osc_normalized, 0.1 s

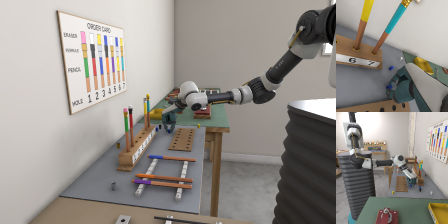R 403 -560 900, 0 0 -100, 61 -79 0, 2, tips 15 35 125, 16 59 126, 6 44 74, -10 41 66, -22 39 59. Base. Camera 612 414 1254, -20 -95 -26, -98 21 -1

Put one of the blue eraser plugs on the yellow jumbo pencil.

[0.000, 0.000, 0.000, 0.000, 0.000, 0.000, 1.00, 0.000, 0.000, 0.000, 0.000, 0.000, 0.000, 0.000, 0.000, 0.000, 0.000, 0.000, 0.000, 0.000, 0.000, 0.000, 0.000, 0.000, 0.000]
